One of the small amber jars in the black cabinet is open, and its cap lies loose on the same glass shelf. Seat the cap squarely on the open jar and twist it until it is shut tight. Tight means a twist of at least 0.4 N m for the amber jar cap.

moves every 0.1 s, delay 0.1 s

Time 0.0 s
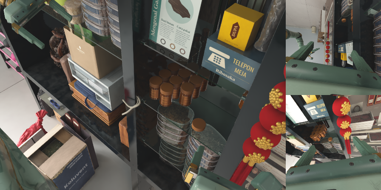C548 R543610307535544582589511456109e517654238 L440606407578551464550482584110e361638439

hold
R500502500 L500502500
R500509500e498507496 L500509500e493504501
R500517500e498514494 L500517501e490509502
R500523501e499521495 L500523501e491516503
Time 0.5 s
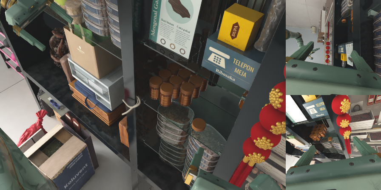C548 R543613307535544582589511456109e517656238 L440609407578552464551482584110e360639439

R501527501e499525498 L501527501e492521502
R501528500e499527500 L500528501e493522502
R500524499e500524501 L499524500e495520503
R499521499e501521501 L499521499e498519503
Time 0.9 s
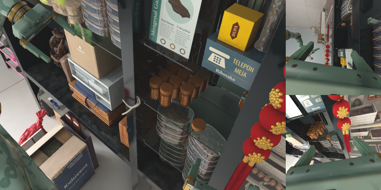C548 R543625308535544582589511456109e516666236 L441621407578552464550482585110e356648440

R499521500e502521501 L499521499e499519503
R500521500e502521501 L499521500e498519503
R499518499e503518501 L499517500e500517504
R499510498e503511500 L499510498e502511503
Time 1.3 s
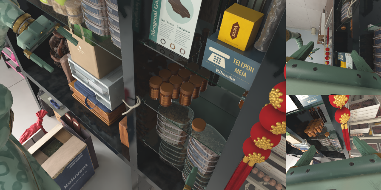C548 R543634308535544583589511456109e517676237 L440630407578552464550482585110e355656442

Le500502501
R499499499 L499499499
R498500499
hold
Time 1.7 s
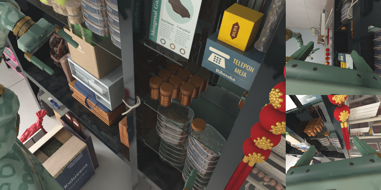C548 R543635307535544583589510456109e517679237 L440631406578551464550482585110e355658442

hold
R493500508498497502500 L500500500492494504500
R484498517496494504497 L499500499483489508500
R475496527494490505500 L499500500477485510500
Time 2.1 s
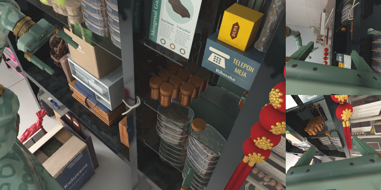C548 R541635309532546583590511459109e518678237 L440631406578552465546491588110e355658442

R468496536493486506500 L500500501473482512500
R465498541493483506500 L500500500470480514500
R465499544496481505494 L499500499467478515500
R467501545501479504500 L499500500464476516500
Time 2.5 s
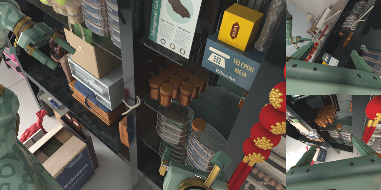C548 R528634325511557582596515477100e518662235 L440631406578552464519535592110e355658442

R470503546506477503496 L500500500461474518500
R478506543513478501500 L500500500459473519500
R487509538519482501497 L500500500459473519500
R495512530523487502500 L500500499459472519500
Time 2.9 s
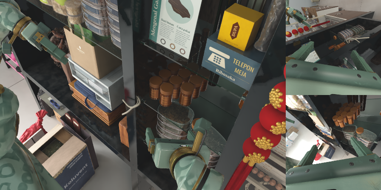C548 R517637346481544588598518512093e518649236 L440631407578552464468582548110e354658442

R502514523526492502496 L500499499459472519500
R507517518527497503500 L500499499460473518500
R511519516527501504496e498541496 L500500500460474518500
R514523515526507505500 L500500500462475517500
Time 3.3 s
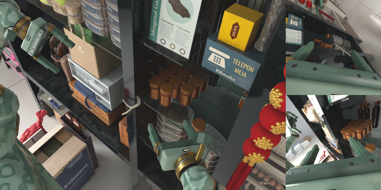C548 R519643354474514596596516524085e519661236 L440631406578552464442580488110e354658442

R517527515523513505496 L499500500465477516500
R518530516519517505500 L499499499468479515500
R519533518514521505497 L500500499471481513500
R518535519507524504500 L500500500475483511500
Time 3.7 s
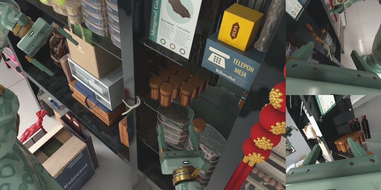C548 R527655360494483598598517509078e517679237 L440631406578552464439546435110e354658442

R518534519501525502500e509501514 L499500501479486509500
R517529518495524502500e515492519 L499499500488492506500
R517527517489523502500e517496525
R517525515484522502500e516501529
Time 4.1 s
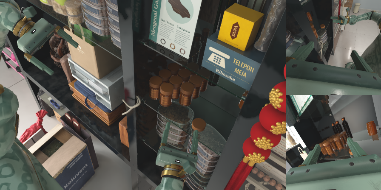C548 R535669368529483594595520475079e520684243 L440631406578552464448521417110e354658442

R515523515481519502500
R512519514479516503500
R511517513477515505500
R510515512477512506500
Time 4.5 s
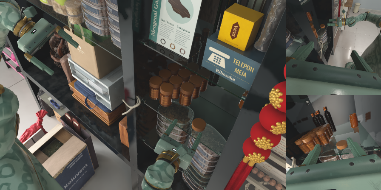C548 R541678374553510584583512446079e526687257 L440631406578552464448521417110e354658442

R508513511478509506500
R506509508482507505500
R504505505487505504500
R502503503493502503500
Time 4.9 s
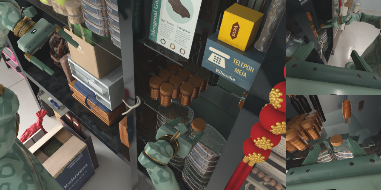C548 R544683379561537570575501434079e531687274 L440631407578552464448521417110e354658442

hold
hold
hold
R505504503500501500497
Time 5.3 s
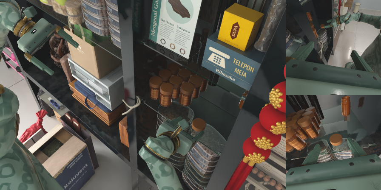C548 R544684379561541568575500433079e531686278 L440631406578552464448521417110e354658442

R511509508500501500493
R516513514
R518515516
R517514514
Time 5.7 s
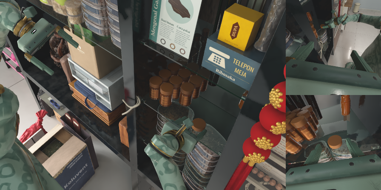C548 R550689384561541567574500433072e531688280 L440631407578552464448521417110e354658442

R513511511
R507506506
R502502501500500500497
hold
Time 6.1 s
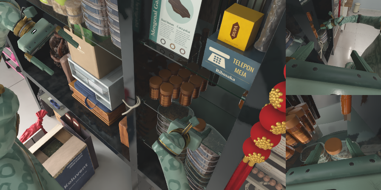C548 R554692388561541567574500433068e530690282 L440631407578552464448521417110e354658442

R500499499500500500491
hold
R500499500500500500480
hold
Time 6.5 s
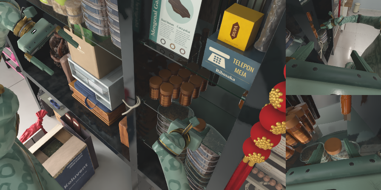C548 R554692387561541567574500433049e530689282 L440631407578552464448521417110e354658442

hold
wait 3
R500490499500501500500
R501479499500504499500
R505467501500507500500
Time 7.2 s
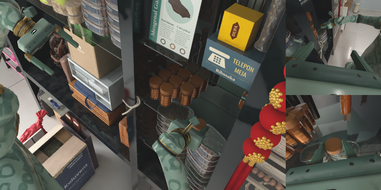C548 R555689387562541567573500432049e531688283 L440631407578552464448521417110e354658442

R512461505500510500500
R526466511500512500500
R538476518500512499500
R545484522500512499500
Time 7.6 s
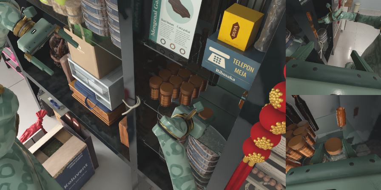C548 R560677389570541558564500423049e532684293 L440631406578552464448521417110e354658442

R546487522500512499500
R545488521501512499500
R541489520501511499500
R533492516500508499500
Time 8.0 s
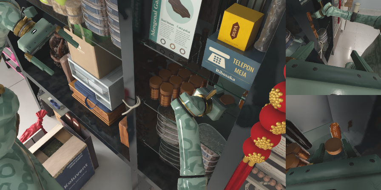C548 R582670400580541544548500412049e529676312 L440631407578552464448521417110e354658442

R523494511500505499500
R513496505500503499500
hold
hold
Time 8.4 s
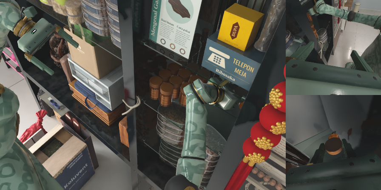C548 R590668404583541538541500409049e527672318 L440631407578552464448521417110e354658442

hold
R506500503
R514500506
R520500510
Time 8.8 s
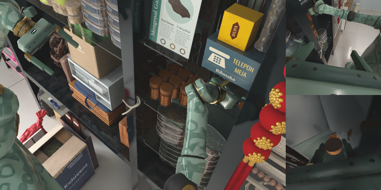C548 R592668404583541538541499409049e527671319 L440631406578552464448521417110e354658442

R523501512
R520503510
R513506506
R506504502
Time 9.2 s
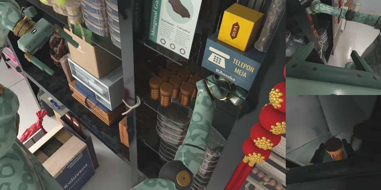C548 R601670409583541538541500409049e523666326 L440631407578552464448521417110e354658442

hold
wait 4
R500500500
R499501500
R499502499
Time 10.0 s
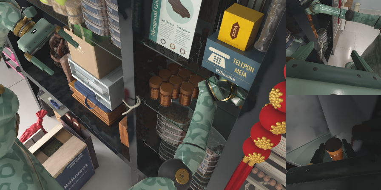C548 R602671409583541538541500409049e523666327 L440631407578552464448521417110e354658442

R500504499
R500505499
R499506500
R500499500
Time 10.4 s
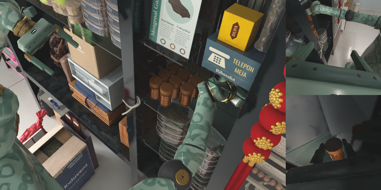C548 R602672409583540538541500409049e523667326 L440631406578552464448521417110e354658442

hold
hold
hold
hold
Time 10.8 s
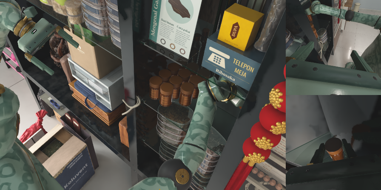C548 R602672409583541538541500409049e523666327 L440631407578552464448521417110e354658442

hold
R500500499
hold
R499500499
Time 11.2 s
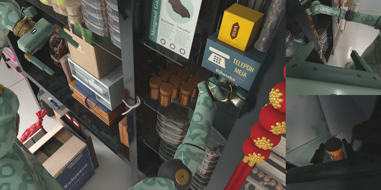C548 R602672409583541538541500409049e523666326 L440631407578552464448521417110e354658442

hold
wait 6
R501499500
hold
R501498500
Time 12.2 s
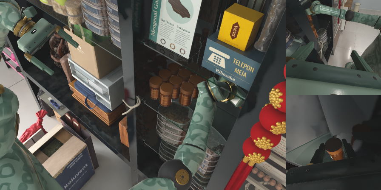C548 R602672409583541538541500409049e523666327 L440631407578552464448521417110e354658442

R500499500
hold
R500502499
R500503499
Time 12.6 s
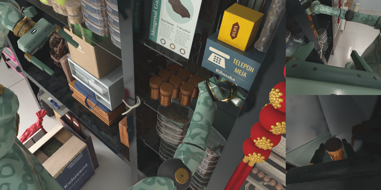C548 R602672409583541538541500409049e522666327 L440631407578552464448521417110e354658442

R500504500
R499504500
R499504500
R500504499
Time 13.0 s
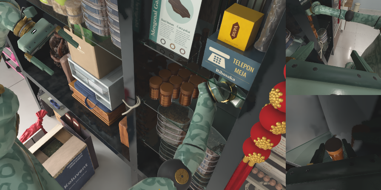C548 R602674409583541538541500409049e522667327 L440631407578552464448521417110e354658442

R500503499
R500499500
R500499500
hold
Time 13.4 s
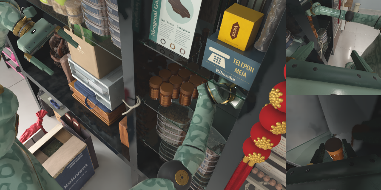C548 R602674409583541538541500409049e522668326 L440631406578552464448521417110e354658442

hold
hold
hold
R497499502
R494499504
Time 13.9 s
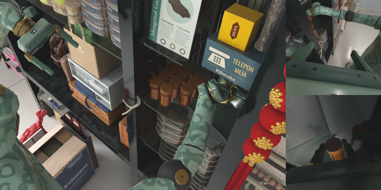C548 R602674409583541538541500409049e522667327 L440631407578552464448521417110e354658442

R495499504
R497499502500500500512
R499499500
hold
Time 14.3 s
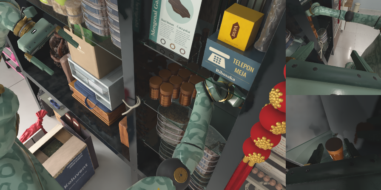C548 R600674411583541538541500409061e522667328 L440631407578552464448521417110e354658442

hold
R500500499
R500504500501500498500
R501508500503499495500
R502513501504498493500
